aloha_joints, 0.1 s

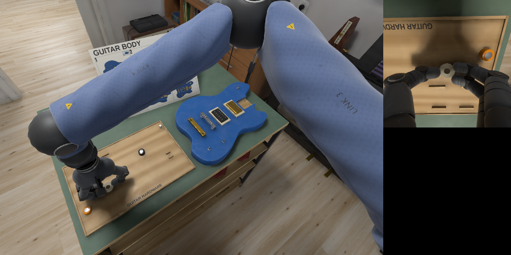R joints 107 -1 -112 99 -66 13 96, 647 209 23, 0 0 -100, -8 100 0, 23, tips 0 -25 159, 15 21 160, -15 20 160. Torso joints 637. Base. Camera 328 86 699, 51 -30 -81, -44 -90 5
[1.867, -0.020, -1.950, 1.730, -1.150, 0.227, 1.667, 0.15, 0.000, -0.025, 0.159, 0.015, 0.021, 0.160, -0.015, 0.020, 0.160, 0.637, 0.000, 0.000, 0.000]

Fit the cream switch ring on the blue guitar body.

[1.889, 0.018, -1.933, 1.753, -1.168, 0.246, 1.669, 0.06, 0.000, -0.021, 0.157, 0.015, 0.016, 0.158, -0.015, 0.017, 0.159, 0.637, 0.000, 0.000, 0.000]
